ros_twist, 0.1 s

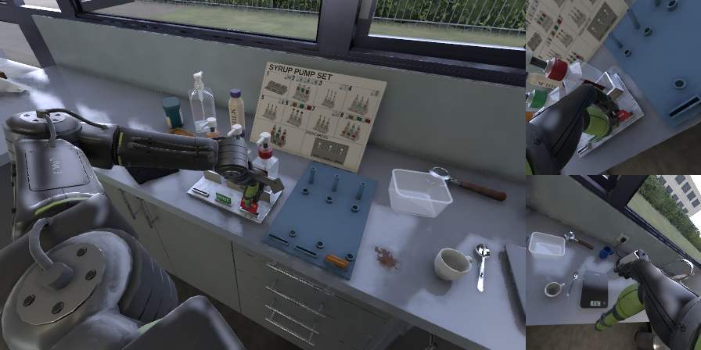R 585 -108 372, 0 0 -100, 100 0 0, 96, tips 15 -12 123, 21 106 124, 4 106 125, -13 107 122, -28 104 102. L 376 449 58, -16 9 -98, -94 -32 12, 0, tips 15 -39 124, 23 -53 125, 5 -53 125, -10 -42 56, -22 -41 51. Base. Head 48 41. Camera 79 65 575, 50 56 -66, 74 -67 0

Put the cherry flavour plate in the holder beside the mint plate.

right_twist: {linear: {x: 0.000, y: 0.000, z: 0.000}, angular: {x: 0.00, y: 0.00, z: 0.00}}
right_gripper: {position: 0.096}
right_thumb: {thumb_x: 0.000, thumb_y: 0.000, thumb_z: 0.000}
right_index: {index_x: 0.000, index_y: 0.000, index_z: 0.000}
right_middle: {middle_x: 0.000, middle_y: 0.000, middle_z: 0.000}
right_ring: {ring_x: 0.000, ring_y: 0.000, ring_z: 0.000}
right_little: {little_x: 0.000, little_y: 0.000, little_z: 0.000}
left_twist: {linear: {x: 0.005, y: 0.004, z: -0.022}, angular: {x: 0.00, y: 0.00, z: 0.00}}
left_gripper: {position: 0.000}
left_thumb: {thumb_x: 0.000, thumb_y: 0.000, thumb_z: 0.000}
left_index: {index_x: 0.000, index_y: 0.000, index_z: 0.000}
left_middle: {middle_x: 0.000, middle_y: 0.000, middle_z: 0.000}
left_ring: {ring_x: 0.000, ring_y: 0.000, ring_z: 0.000}
left_little: {little_x: 0.000, little_y: 0.000, little_z: 0.000}
cmd_vel: {linear: {x: 0.000, y: 0.000}, angular: {z: 0.00}}
head: {pan: 0.00, tilt: 0.00}
